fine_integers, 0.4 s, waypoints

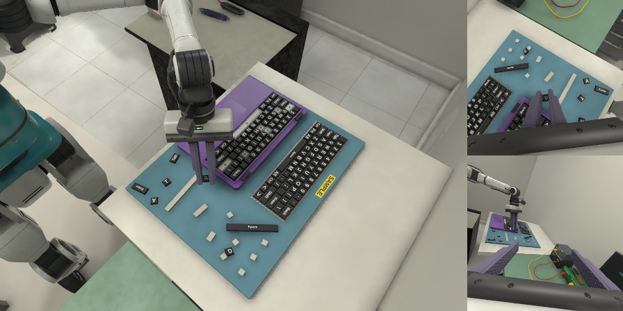R 432 -206 1117, 54 82 -19, 83 -48 29, 128. L 491 283 928, 22 -26 -94, -77 -64 0, 16. Base. Camera 747 79 1559, -33 39 -86, 79 62 -2
43180,-20564,111691,-17127,-12829,-16660,12800,49116,28267,92753,26825,-12553,4633,1582,0,0,0

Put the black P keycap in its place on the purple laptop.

43175,-20558,111696,-17129,-12830,-16660,12800,49751,30733,92767,29570,-6430,5111,1400,10,4,-1
